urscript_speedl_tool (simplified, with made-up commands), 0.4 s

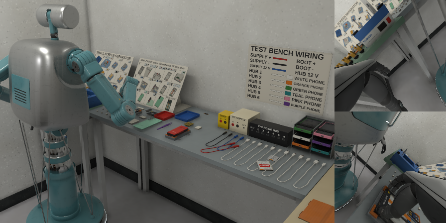R -301 704 1843, -4 100 0, -75 -3 66, 56, tips 15 13 124, 21 84 125, 4 84 125. L -793 823 1940, 0 100 0, -66 0 -75, 96, tips 15 12 123, 21 -106 124, 4 -106 125. Base. Camera 1543, 0 36 93, 100 1 0

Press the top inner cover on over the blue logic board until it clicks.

right: speedl(in_tool([0.001, 0.001, -0.042, 0.00, 0.00, 0.00]), a=5)
right: rq_move(101)
right: set_thumb([0.003, -0.006, 0.000])
right: set_index([0.000, 0.000, 0.000])
right: set_middle([0.000, 0.000, 0.000])
left: speedl(in_tool([0.000, 0.000, 0.000, 0.00, 0.00, 0.00]), a=5)
left: rq_move(0)
left: set_thumb([0.000, 0.000, 0.000])
left: set_index([0.000, 0.000, 0.000])
left: set_middle([0.000, 0.000, 0.000])
set_base([0.000, 0.000, 0.000])
